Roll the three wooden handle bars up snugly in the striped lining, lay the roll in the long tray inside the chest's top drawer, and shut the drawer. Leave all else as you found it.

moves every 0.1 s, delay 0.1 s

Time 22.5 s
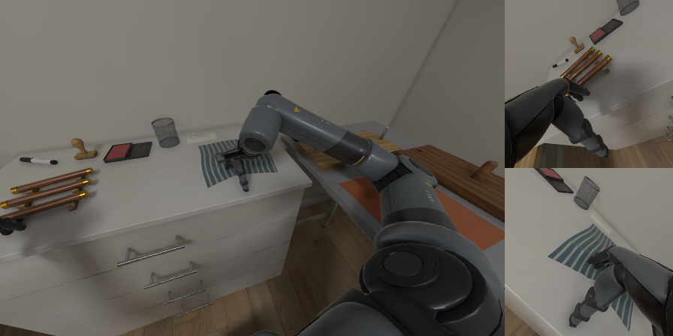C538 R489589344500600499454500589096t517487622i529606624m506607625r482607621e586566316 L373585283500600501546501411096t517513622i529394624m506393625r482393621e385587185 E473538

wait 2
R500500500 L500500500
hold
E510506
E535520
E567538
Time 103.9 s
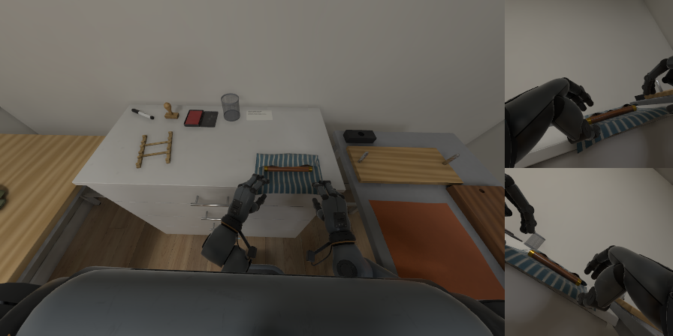C555 R554624307492557582502418557040t517519624i526575625m506575624r487540567e618579202 L509624310560547565499582442040t517481623i526425624m506424624r487460567e451606185 E502555

R500484499e500483500 L500484500e501483500
R499479500e500480500 L500480500e500480500
R500475500e501477500 L500475500e499479500
R500474500e501476500 L500474500e499479499
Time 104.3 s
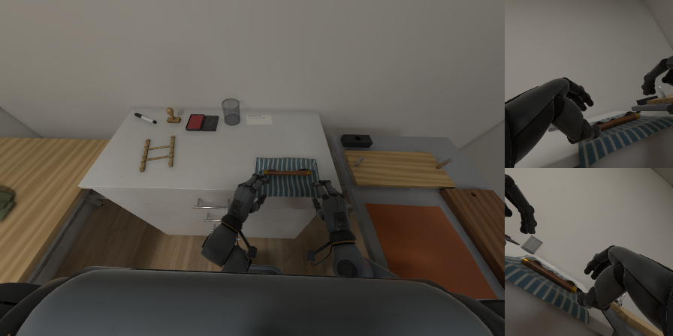C555 R554623307492557582502418557040t517519624i526575625m506575624r487540567e618578202 L510623310560547565499582442040t517481623i526425624m506424624r487460567e451606185 E502555

R500477500e500478500 L500478500e500479500
R500480500e500480500 L500480500e500479500
R500480500e500480500 L500480500e500480500
R500479500e500480500 L500479500e500480500
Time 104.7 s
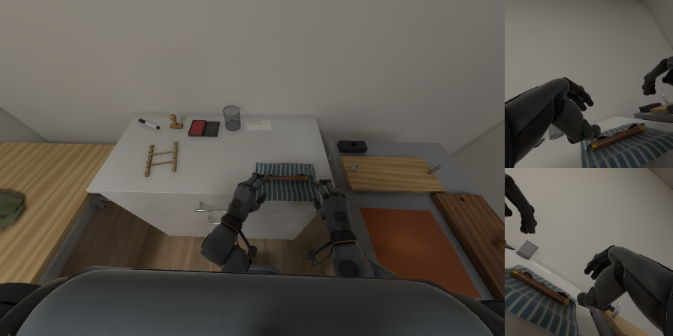C555 R554623306492557582502418557040t517519624i526575625m506575624r487540567e619578202 L510623310560547565499582442040t517481623i526425624m506424624r487460567e451606185 E502555

R500481500e500481500 L500481500e500480500
R500481500e500481500 L500481500e500480500
R500480500e500480500 L499480500e500480500
R500479500e500480500 L500480500e500480500
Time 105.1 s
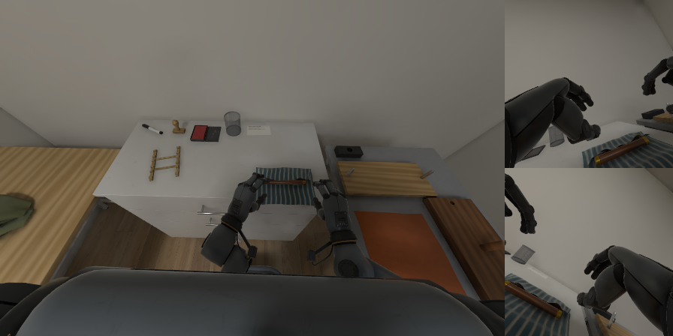C555 R554623306492557582502418557040t517519624i526575625m506575624r487540567e619578202 L509622310560547565499582442040t517481623i526425624m506424624r487460567e451606185 E502555

R499480500e500481500 L500481500e500480500
R499480500e500480500 L500480500e500480500
R500481500e500480500 L500480500e500480500
R500481500e500480500 L500481500e500480500
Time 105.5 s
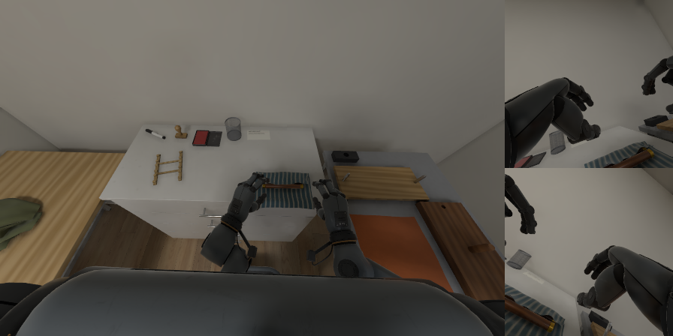C555 R554623306492557582502418557040t517519624i526575625m506575624r487540567e619578202 L510622310560547565499582442040t517481623i526425624m506424624r487460567e451606185 E502555

R500481500e500480500 L500481500e500480500
R500483500e499481500 L500483500e501480500
R500487500e498485500 L500487500e501482501
R500493500 Le501490500
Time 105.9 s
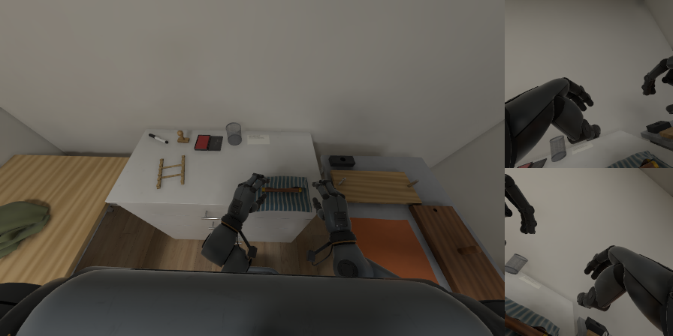C555 R554624306492557582502418557040t517519624i526575625m506575624r487540567e618579202 L510624310560547565499582442040t517481623i526425624m506424624r487460567e452606186 E502555

hold
hold
hold
R500501500
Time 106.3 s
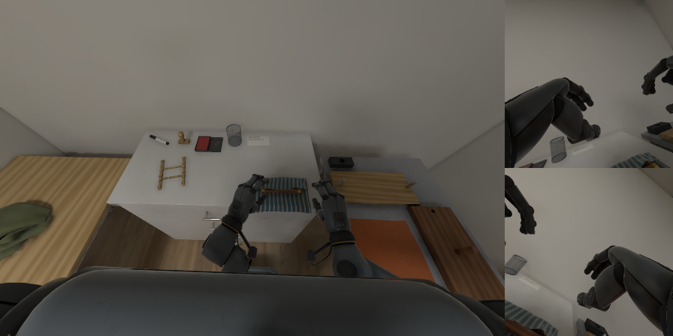C555 R554624306492557582502418557040t517519624i526575625m506575624r487540567e618579202 L510624310560547565499582442040t517481623i526425624m506424624r487460567e452606186 E502555

R499508499501502499500 L500506499
R498516498502504497500 L500516498501499500500
R497529497503507495500 L500529496503498501500
R497542495503510494500 L501540494504498501500e508503506
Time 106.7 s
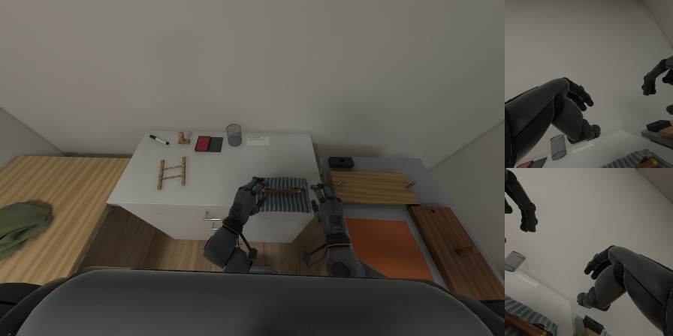C555 R553632306499555584502416555040t517519624i526575625m506575624r487540567e613586201 L509632309559546567499583444040t517481623i526425624m506424624r487460567e455606186 E502555

R496550494504512492500 L502547493505498501500e502507511
R494552494504513492500 L501550494505498501500e498511516
R494551495504512492500 L501550495505498501500e494514520
R495549496504511493500 L501548496504499501500e490516524
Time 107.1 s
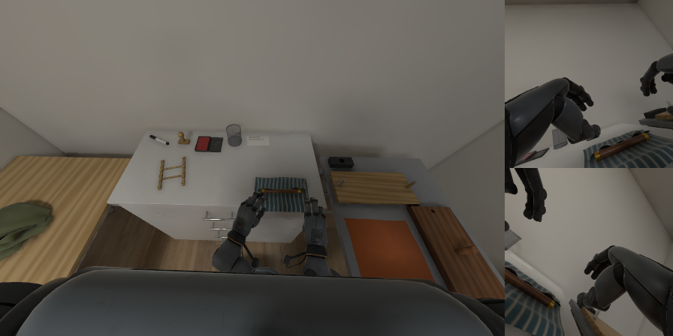C555 R552654303522547585501412548040t517519624i526575625m506575624r487540567e597604201 L510653307556541572500587451040t517481623i526425624m506424624r487460567e454610193 E502555

R497545499504508495500 L501543498504499501500e487516528
R499540501504504497500 L501539500505499501500e488515531
R500535503504502499500 L501535502504500501500
R501530504503501500500 L500530504504501501500
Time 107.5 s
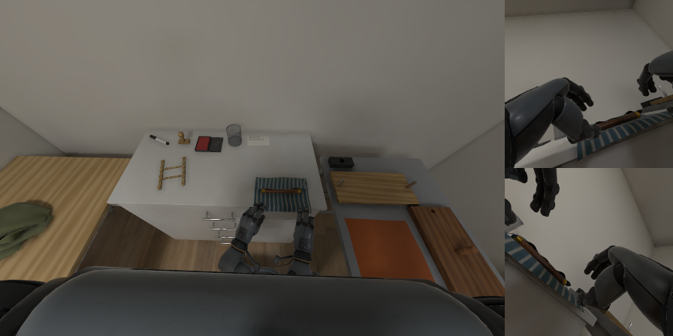C555 R551672303531539587500409541040t517519624i526575625m506575624r487540567e584614209 L510670307554536576500591457040t517481623i526425624m506424624r487460567e450617206 E502555

R501522504502500500500 L501522504503501500500
R501514502501500500500 L501514502501500500500
R500507500 L501506500
L500502500500500500500
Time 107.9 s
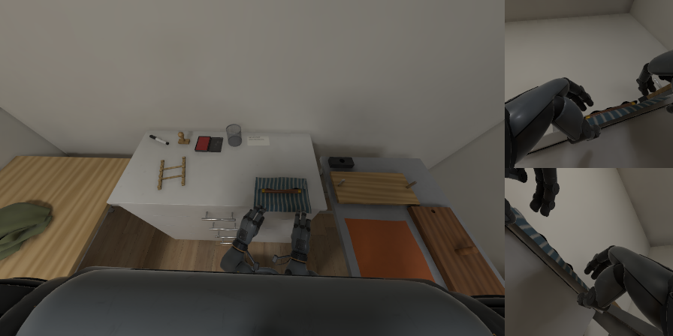C555 R552678304531537588501408539040t517519624i526575625m506575624r487540567e580617214 L510677308554533577500592460040t517481623i526425624m506424624r487460567e452619213 E502555

R500500500 L500500500
hold
hold
hold
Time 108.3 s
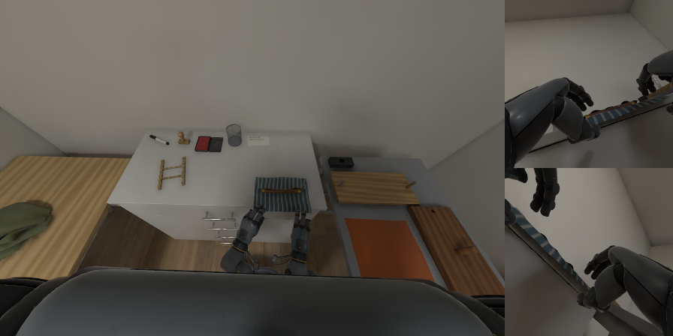C555 R552679305531537587501408539040t517519624i526575625m506575624r487540567e580617215 L510677308555533577500592460040t517481623i526425624m506424624r487460567e452620214 E502555

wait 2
L501500500
hold
L500500500
hold
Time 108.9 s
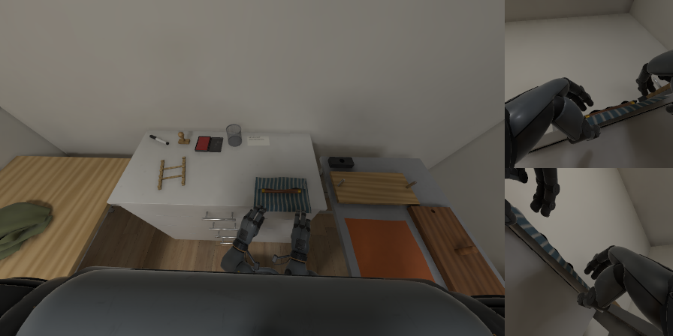C555 R552679305531537587501408539040t517519624i526575625m506575624r487540567e580617214 L510677308555533577500592460040t517481623i526425624m506424624r487460567e452620214 E502555

R500500501 L500501501
R500500504 L500502503
R500499509 L499503505
R501499512 L499504508501501501500
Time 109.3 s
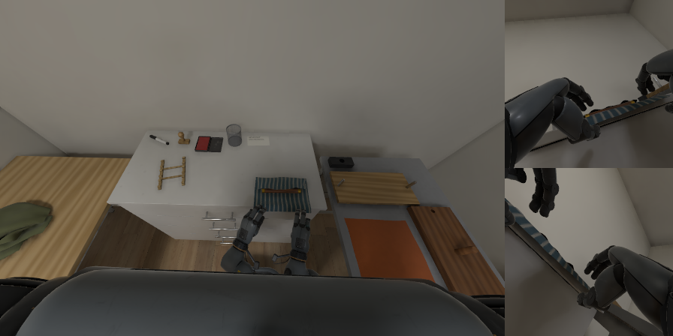C555 R552678307531537587501408539040t517519624i526575625m506575624r487540567e580617216 L510678309554533577500592460040t517481623i526425624m506424624r487460567e452620216 E502555

R501500514 L500504511
R500500514 L500502511
R500499512 L500500511e497502509
R501499509 L500500509e494502509
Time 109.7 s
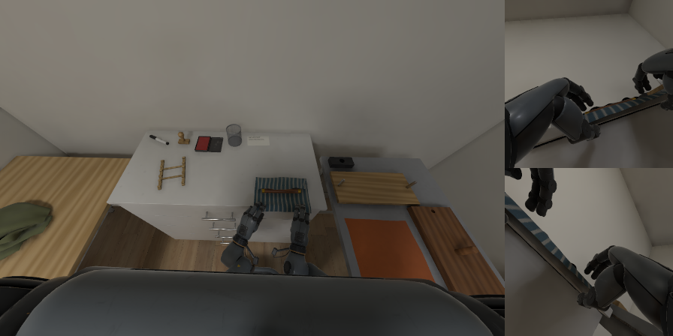C555 R552678312531537587501408539040t517519624i526575625m506575624r487540567e579618219 L510679314555533577499592461040t517481623i526425624m506424624r487460567e452621220 E502555

R500499506 L500500506e496501506
Le499500502
hold
Rt500503500i500497500m500498500 L500499500t500498500i500502500m500502500
Rt500505500i500495500m500495500 Lt500495500i500504500m500504500
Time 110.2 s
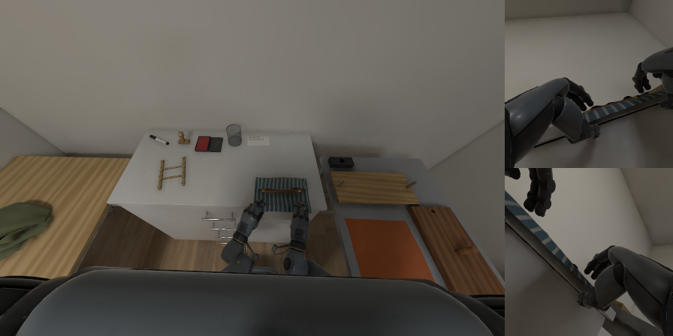C555 R552678314531537587501408539040t517519624i526575625m506575624r487540567e579618220 L510679315555533577499592461040t517481623i526425624m506424624r487460567e451621222 E502555

Li500504500
Rt500504500i500495500m500496500 Li500504500m500504500
Rt500504500i500495500m500496500 Lt500497500i500504500m500504500
Ri500495500m500496500 Li500504500m500504500
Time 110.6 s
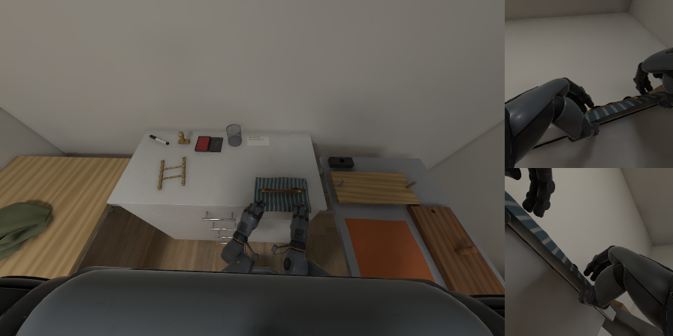C555 R552678314531537587501408539029t517524624i526569625m506569624r487540567e579618220 L510679316555533577499592461031t517476623i526430624m506429624r487460567e451621222 E502555

Rt500504500i500495500m500496500 Lt500497500i500504500m500504500
Rt500504500i500495500m500496500 Lt500497500i500504500m500504500
Rt500504500i500495500m500496500 Lt500497500i500504500m500504500
Rt500499500i499495500m500495500 Lt500497500i500504500m500504500
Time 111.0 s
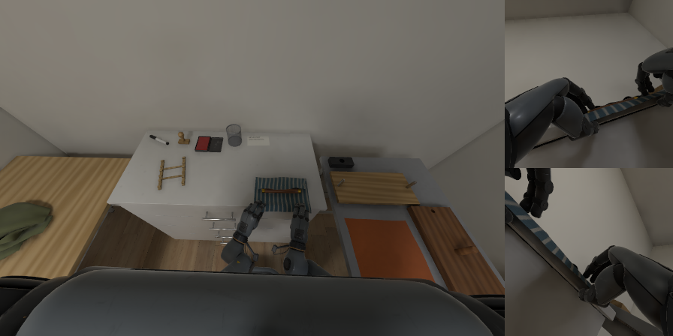C555 R552678314531538587501408539019t517528624i525563625m506564624r487540567e579618220 L510679316555533577499592461022t517473623i525435624m506434624r487460567e451621222 E502555

Ri499494500m500495500 Lt500497500i500504500m500504500
Ri499493499m500495500 Lt500497500i500504500m500504500
Ri499492499m500495500 Lt500497500i500504500m500504500
Ri500497499m500495500 Lt500496500i500505500m500505500
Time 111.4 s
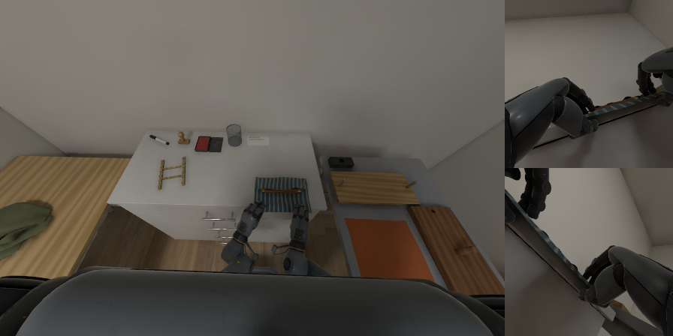C555 R552678314531537588501408539016t517526624i525560626m506559624r487540567e579618220 L510679316555533577499592461015t517470623i525440625m506438625r487460567e451621222 E502555

Rm500495500 Li500505500m500506500
Rm500494500 Lt499496500i500505500m500504499
Rt500506499i500495498m500497498 Lt500501500i499506500m500501499
Rt501517496i499489497m500491495r500500498 Li499507500
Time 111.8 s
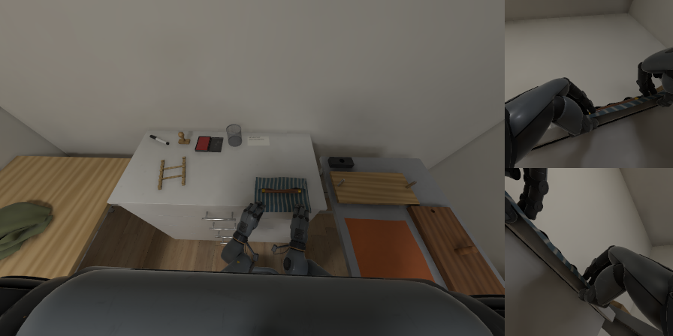C555 R552677314531537588501408539015t517526624i525559625m506557626r487540567e579618220 L510678316555533577499592462011t517468624i524443625m506439626r487460567e451621222 E502555

Rt502526491i499484494m500487492r500500497 Lt500498500m500502499
Rt503525491i499484494m500486493 Lt501488497i499508496m500507497r500500499
Rt503520493i499486495m500488495r500500497 Lt502477492i499513494m500512495r500500497
Rt502515495i499489496m500491496r500500497 Lt503469488i499518492m500516493
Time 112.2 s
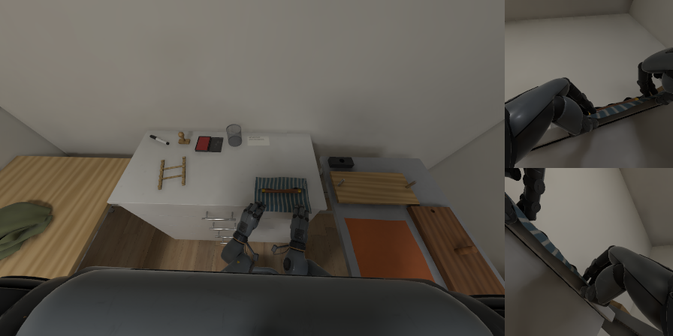C555 R552677314531537588501408539008t516532623i524557625m506555624r487540564e579618220 L510678316555533577499592462010t517468624i524444626m506440625r487460566e451621223 E502555

Rt502511497i499491497m500492497r500500497 Lr500500497
R501503502t502503500i499493499m500495499r500501498 L500502500t504469487r500500497
R501503502r500501500 Li499517493m500515493r500500497
R502503501t502503500i499493498m500494498 L499502500t505468487r500500497
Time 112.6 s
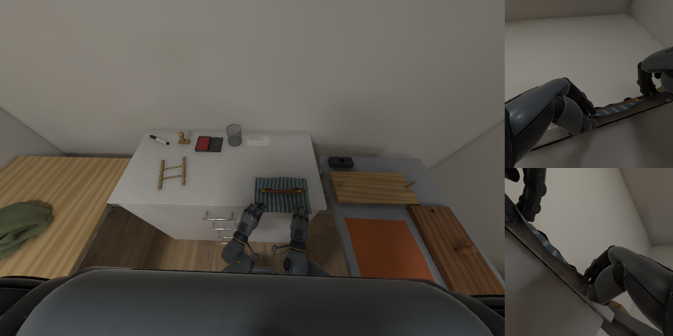C555 R552677314531537588501408539002t516537622i524556625m506554625r487541561e580618220 L510678316555532577499592462008t515468624i524447625m506442624r487460562e451621223 E502555

R502503501t502505499i499491497m500493498 L499501499r500500497
R501503501t501507498m500493497
R501502500t501508498i499490497m500492497 L499500498t505467486i499516493m500515493r500499498
R501501499t502510497m500492496 Lr500499498
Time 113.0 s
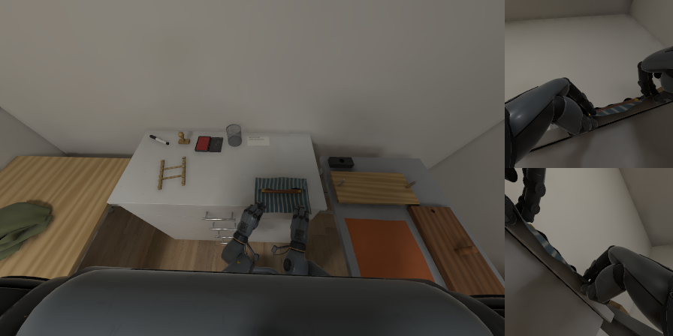C555 R552677313531537588501408539001t516536622i524555626m506553625r487541561e580618219 L510678315555532577499592462007t515469624i524448625m506443624r487460559e451621222 E502555

R501500499t502510497i499489496m500491496r500500499 L498499497
R501500499t502512496i499489496m500490496 Lm500513494r500499499
R501500498t502513496i499489496 L498498498t507466486
Rt502514495i499489496m500490495r500500499 L498498497m500513494r500499499
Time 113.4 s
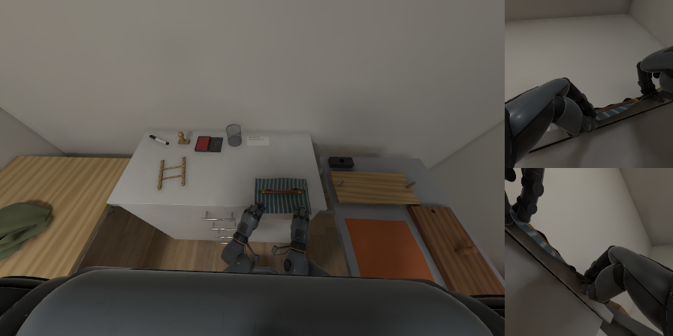C555 R552676313531537588501408539000t517537623i524552625m506552625r487541561e580617218 L510677314555533577499592462004t513469624i523453623m506445624r487458557e450621220 E502555

R500501498t502515495i499489496m500489495 L497497497t507465486i499511495m500513494
Rt502516494i499488495m500489494
R500501498t502517494m500488494r500501499 Li499511495m500513494
R500500498t503519493i499487495 L497497497
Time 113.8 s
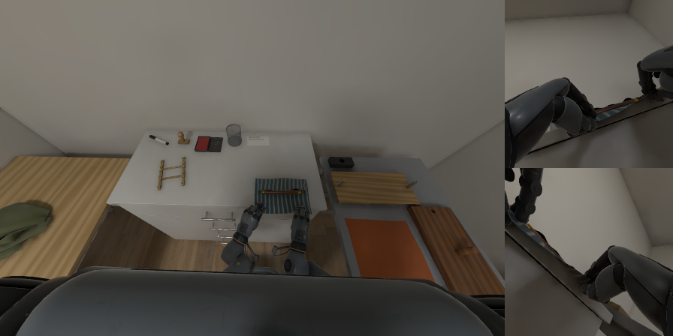C555 R552676312531537588501408539000t516537623i524551625m506551625r487541560e580617217 L510677314555533577499592461004t513470625i523455623m506445624r486458556e450621220 E502555

hold
Rt503520492i499486494m500487493r500500499 Li499513494
Rt503522491i499486494 L500501501m500510495
Rt503523491i499486494m500487493r500500499
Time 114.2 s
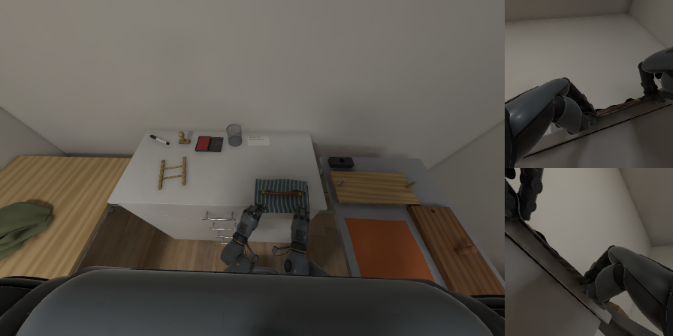C555 R552675312531537588501408539000t517537623i524550625m506549625r487542559e581617218 L510676314555533577499592461000t514462623i523453624m506449622r486458556e450621219 E502555

Rt503523490i499485493
Rt503524489m500486492r500501499
Rt503525489i499484493
Ri499483493r500500499
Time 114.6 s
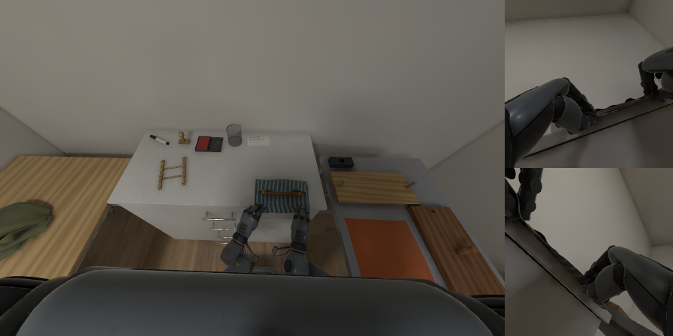C555 R552676312531537588501408539000t517538622i524551625m506549625r486543558e581617218 L510676314555533577499592461000t514462623i523453624m506449623r486458556e450621219 E502555

Rt503525489m500485492r500500499
hold
Rt504526488m500485491
Ri499483492
Rt503527488
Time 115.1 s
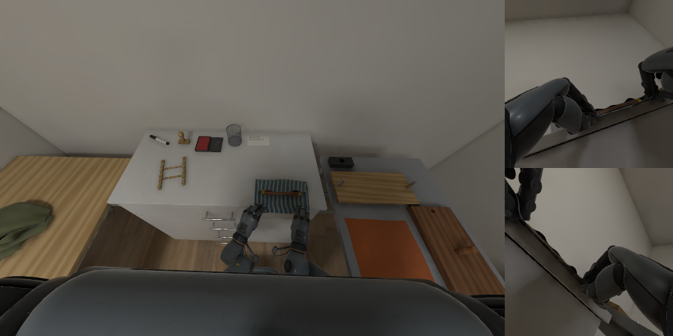C555 R552676312531537588501408539000t517538623i524550625m506548625r486543557e581617218 L510676314555533577499592461000t514462623i523453624m506449623r486458556e450621219 E502555

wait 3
Le509499497
L500500501
R501498502498501500500 L501498501497499500500
R501495504495501500500 L501494503494499500500
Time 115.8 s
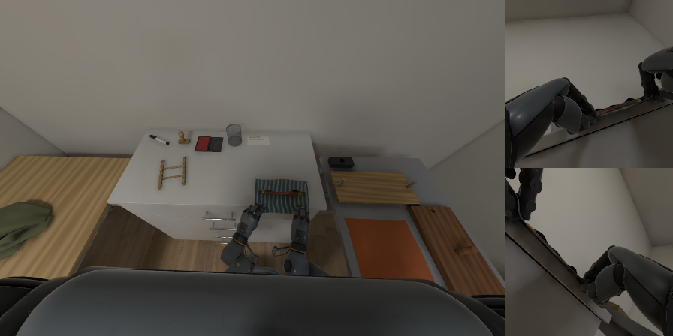C555 R552675312531538587501408539000t517538623i524550625m506548625r486543557e581617217 L510676314555533577499592461000t514462623i523453624m506449623r486458556e452620217 E502555

R501490506490500500500 L500489505490500500500
R501485508486500500500t502520492i499486494m500488493 L500483508486500500500t506475490i499512495m500508496
R501482511484500501500t502515495i499489496m500491495r500500499 L500480512484499500500t506474488m500509495
R501482513483500501500t502518493i499487494m500489494e505492481 L499482513483499500500t506472488i499513494m500510495
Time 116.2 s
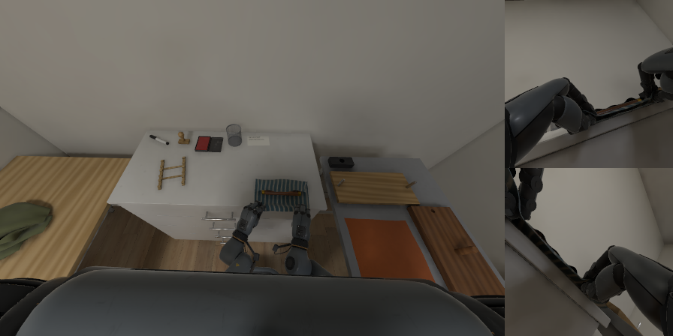C555 R552671315531552579501416554000t517538623i524551625m506548625r486543557e587613211 L510671316555546570499584445000t514462623i523453624m506449623r486458556e452618208 E502555

R500483514482500500500t503521492i499485494m500488493 L499483514482500500500i499514494
R500484514482500500500t503524490i499484493m500487492 L499484514482500501500
R500486514482500501500t503526488i499482492m500485491 L499486514482500501500
R500487515482501501500 L499487514482500501500t506472487m500511494
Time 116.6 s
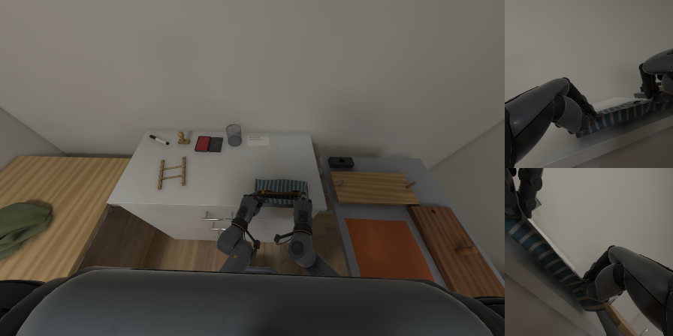C555 R552664320531572562502434575000t517539623i524550625m506548625r486543556e583612204 L510665322554564555499566425000t514461623i523453624m506449623r486458556e454616203 E502555

R500488516483501500500 L499489516482500501500
R501489518483500500500r500500501 L499490518482500501500e504505515
R501491520482500500500 L500492519482500501500e497508522
R501493521482500500500t503525489 L500493520482500501500i499515493e492510529
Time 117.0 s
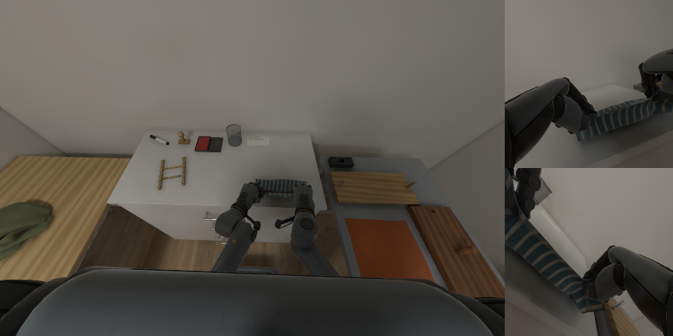C555 R553660327530586541503456590000t517539622i524551625m506548625r486543556e573617207 L510661328554576535498543410000t515461623i524452624m506449623r486458556e456618210 E502555

R501495522481500500500 L500496521481500501500e488510535
R501496523481500500500 L500497522481500501500e485509541
R501499524481500500500 L499499524482500501500e484507547
R501501526481500500500 L499502525482500501500e484504551
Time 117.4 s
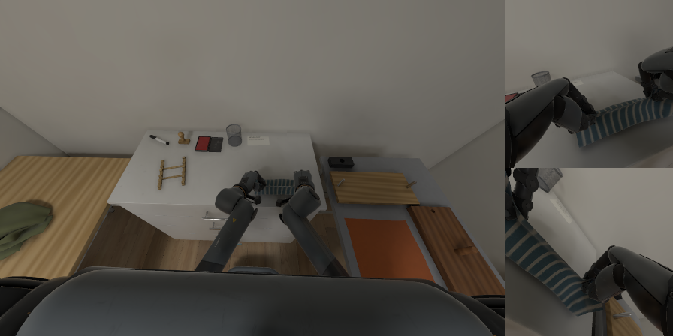C555 R553659336529594515503483599000t517539622i524551625m506548625r486543557e571621224 L511659337554583512498516401000t515461623i524452624m506449623r486458556e450622227 E502555

R501503526482500500500 L499505526482500501500e485500554
R501505526482500500500e498496552 L499508526482500501500e487496554
R502508524482500500500e504491553 L500511523482501501500e489492553
R502511522482500500500e501488549 L500513521482501502500e492488550
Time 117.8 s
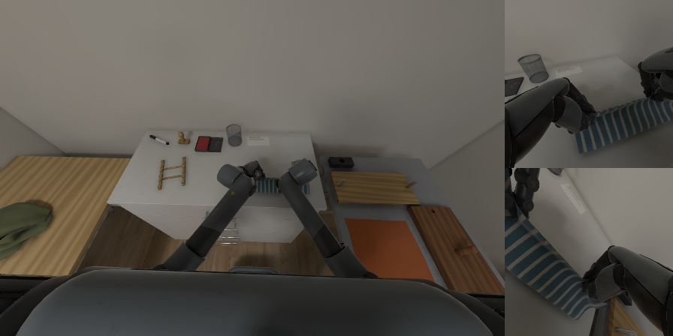C555 R553661346529595489502511599000t517539622i524551625m506548625r486543557e570619247 L511661347554584490499489401000t515461623i524452624m506449623r486458556e444620250 E502555

R502513517483501501500e499487544 L499514517482500502500e494486546
R501513513484501501500e501485539 L499515513483500501500e495485540
R501511509488500500500e500488528 L498512508488500500500e497487530
R502508505493500500500 L498508505492500500500e498490519
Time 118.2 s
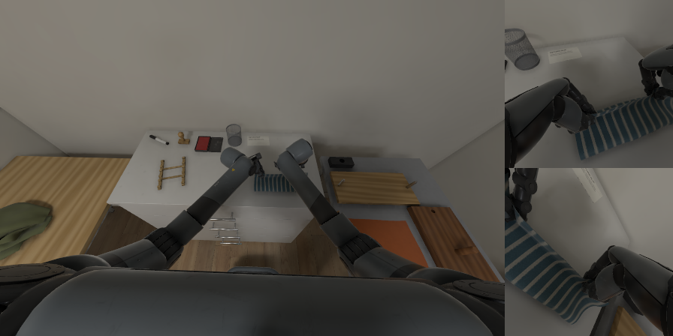C555 R553666352528589465502536593000t517539622i524551625m506548625r486543557e569613264 L511667353553579468499464407000t515460623i524452624m506449623r486458556e442614266 E502555

R502504501497500500500 L499505502e499495510
R502501500499500500500
hold
R501500500
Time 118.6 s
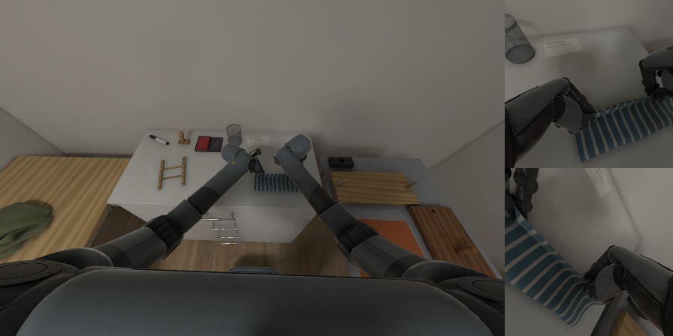C555 R553667353528587460502541591000t517539622i524551625m506548625r486543557e568612266 L511668354553577465499459409000t515460623i524452624m506449623r486458556e442613269 E502555

hold
hold
L498502499
Rt503521491i499486494m500489493 Lt505477490i499511495m500508495r500500501
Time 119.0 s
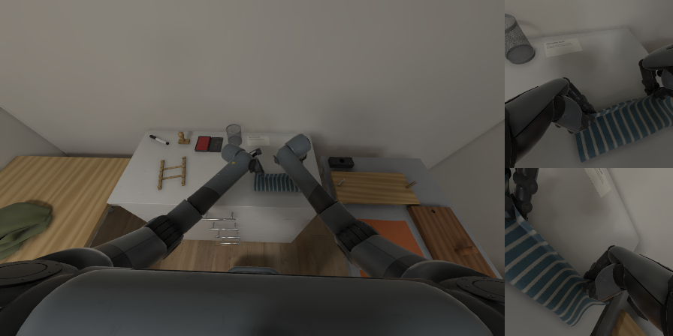C555 R553667353528587460502541591000t517539622i524551625m506548625r486543557e568612266 L511668354553577465499459409000t515460623i524452624m506449623r486458556e442613269 E502555

R501501500501501500500t501504498i500502500m500506499r500498504 Lt503495497i500495500m500494499r500501505e495498503
R501501500502501500500t500483501i502522501m500520500r500497507 L499502501501501501500t502517501i502476502m500478501r500502508
R501501501503500499500t500476502i502523501m500528500r500499506 L498501502502501500500t501526502i502476501m500475502r500500507e493498503
R501500502503500499500t499475502i502523499m500524500r500500506 L499501501503500500500t501526501i502480499m500479501r500500506e492499501
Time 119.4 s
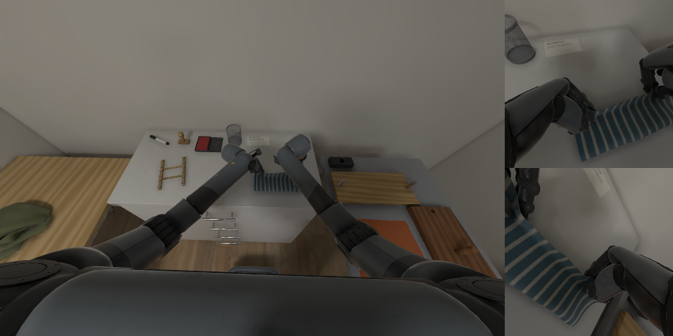C555 R553668353528588461502540592011t517533623i525562626m506560625r487540562e569613265 L511668355552578465498460408013t517466623i525438626m506436624r487459562e440612270 E502555

R500499502503500500500t500487500i501511498m500513499r500500504 L500500501503500500500t500513500i501488498m500490500r500501504
R500499501503500500500t500496500 L500500501503501500500i501494499m500497500r500501502
R500500501503500500500 L500500501503501500500
R500500502503500500500 L500500502503500500500
